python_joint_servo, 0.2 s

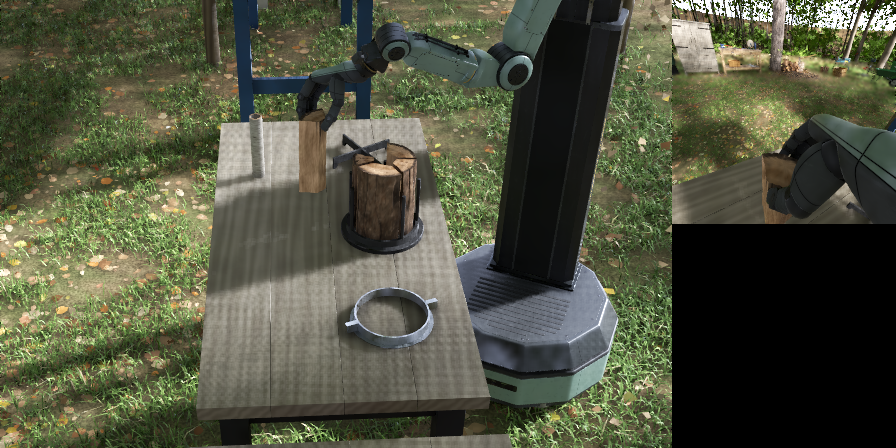R joints 43 15 103 -21 -76 71, 509 -469 301, 48 -14 -87, -28 -96 0, 46, tips 19 23 149, 27 88 150, 5 88 150, -16 84 145. Torso joints 756. Base. Camera 2267 369 1412, -74 -33 -59, -41 91 0
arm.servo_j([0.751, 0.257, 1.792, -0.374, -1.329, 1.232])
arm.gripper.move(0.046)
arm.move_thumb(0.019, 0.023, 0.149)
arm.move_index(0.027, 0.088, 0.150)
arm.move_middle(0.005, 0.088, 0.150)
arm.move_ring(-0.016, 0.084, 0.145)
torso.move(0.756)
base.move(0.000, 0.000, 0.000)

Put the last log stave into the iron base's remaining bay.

arm.servo_j([0.746, 0.234, 1.954, -0.418, -1.489, 1.243])
arm.gripper.move(0.031)
arm.move_thumb(0.022, 0.052, 0.141)
arm.move_index(0.027, 0.070, 0.146)
arm.move_middle(0.006, 0.078, 0.147)
arm.move_ring(-0.016, 0.081, 0.144)
base.move(0.000, 0.000, -0.001)
